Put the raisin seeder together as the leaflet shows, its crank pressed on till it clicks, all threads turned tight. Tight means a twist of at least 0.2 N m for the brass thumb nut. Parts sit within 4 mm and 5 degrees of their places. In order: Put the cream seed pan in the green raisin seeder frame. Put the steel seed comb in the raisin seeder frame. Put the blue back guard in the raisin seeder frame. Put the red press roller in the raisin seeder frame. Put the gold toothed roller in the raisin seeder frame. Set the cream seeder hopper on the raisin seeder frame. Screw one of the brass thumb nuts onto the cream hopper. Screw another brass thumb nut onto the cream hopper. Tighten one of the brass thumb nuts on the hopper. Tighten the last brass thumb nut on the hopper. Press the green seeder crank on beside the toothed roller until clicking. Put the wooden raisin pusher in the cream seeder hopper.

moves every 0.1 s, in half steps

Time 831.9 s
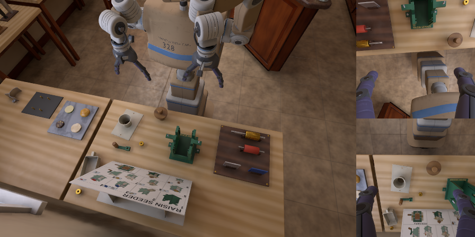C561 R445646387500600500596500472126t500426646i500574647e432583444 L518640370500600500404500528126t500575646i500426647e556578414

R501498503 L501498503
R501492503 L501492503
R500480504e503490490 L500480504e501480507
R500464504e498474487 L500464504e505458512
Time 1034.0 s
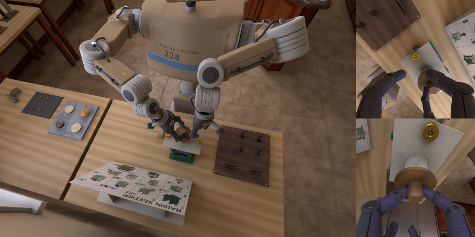C561 R498677333550587501499500600020t500481645i500517646e426607374 L516665328500600500427500432033t500525646i500476647e565579352

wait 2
Rt500512495i500482493
Rt500504499i500494498
Rt500499500i500501500
Rt500497500i500503500
Rt500495500i500505500
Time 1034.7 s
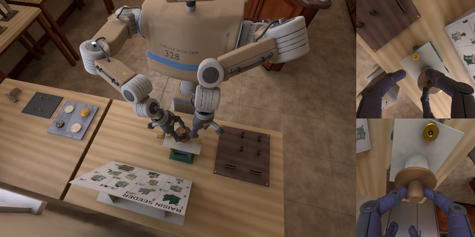C561 R498677333550587501499500600025t500478646i500520647e426607374 L516665328500600501427500432033t500525646i500476647e564579352

Rt500492500i500509500
Rt500495500i500507500
hold
R498496504
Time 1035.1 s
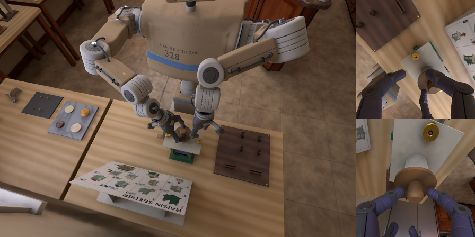C561 R498677333550587501499500600038t500472646i500527647e426607374 L516665328500600501427500432033t500525646i500476647e565579352

R498490504
R497480505
R490468506
R482460508
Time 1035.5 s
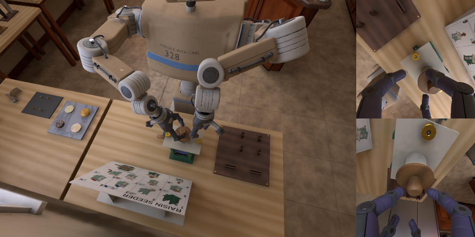C561 R496672333550587501499500600038t500472646i500527647e425605375 L516665328500600501427500432033t500525646i500476647e565579352

R464458516e472470517
R444462526
R424474538
R411482545
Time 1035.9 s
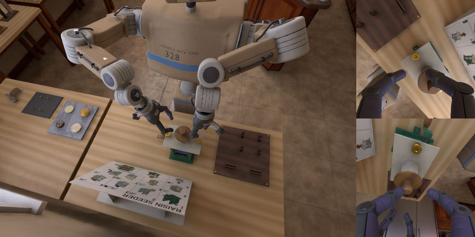C561 R483666338550587500499500600038t500472646i500527647e413600380 L516665328500600500427500432033t500525646i500476647e565579352

R413488541
R422492537
R445494529
R469496519
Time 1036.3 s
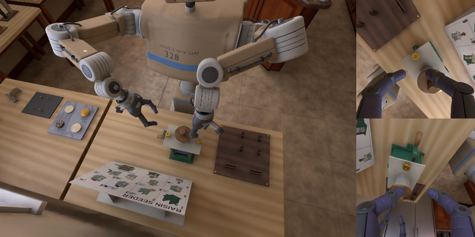C561 R468664345550586500499500600038t500472646i500527647e398600388 L515665328500600500427500432033t500525646i500476647e565579352

R485498510
hold
hold
hold
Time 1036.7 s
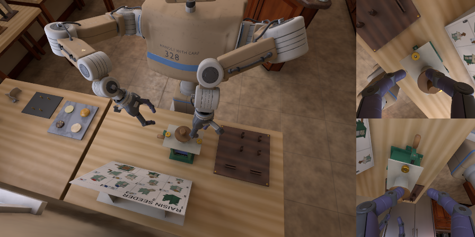C561 R466664345550587501499500600038t500472646i500527647e397600389 L516665328500600500427500432033t500525646i500476647e565579352

hold
hold
R504496502
hold
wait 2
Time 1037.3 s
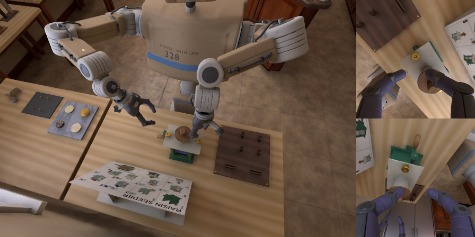C561 R466664345550587501499500600038t500472646i500527647e397600389 L516665328500600500427500432033t500525646i500476647e564579352

hold
hold
hold
hold
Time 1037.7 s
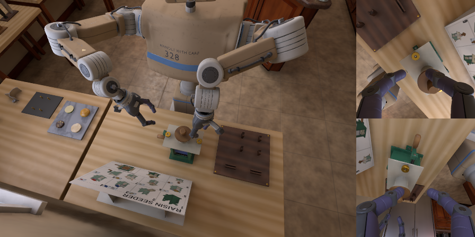C561 R466664345550587501499500600038t500472646i500527647e397600389 L516665328500600500427500432033t500525646i500476647e564579352

done
